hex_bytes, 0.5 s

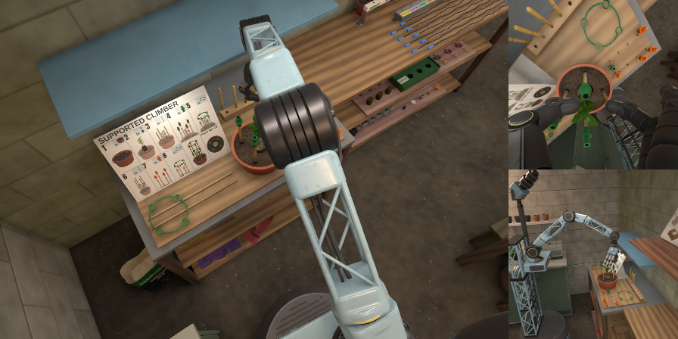R 11 918 701, 9 99 -5, 96 -10 -25, 41, tips 0 -34 157, 30 115 164, 0 30 161, -30 119 162. Base. Camera 2051, -3 90 43, 100 3 0

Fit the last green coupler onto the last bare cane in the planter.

810B1A7F08238B93C3BD180080E80580081C7EB8008008008008147ED800800800
